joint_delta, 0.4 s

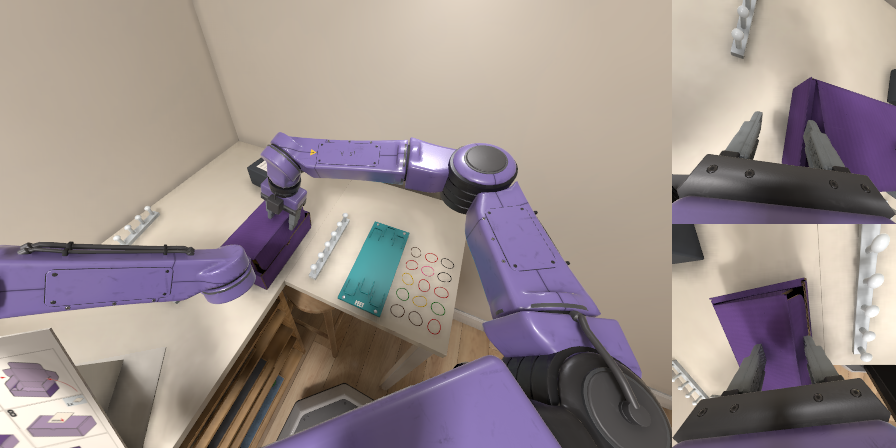R joints 100 23 80 84 71 85 80, 568 -22 111, 16 17 -97, -67 -70 -23, 54. L joints 122 30 53 128 43 88 123, 457 131 79, 51 23 -83, 70 -67 24, 59. Torso joints 682. Base. Head -18 50. Camera 119 -24 594, 61 -20 -77, -31 -95 0

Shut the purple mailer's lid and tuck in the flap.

R508420453392528599417499 L491493498488514496483499 T499 B500500500 E500500
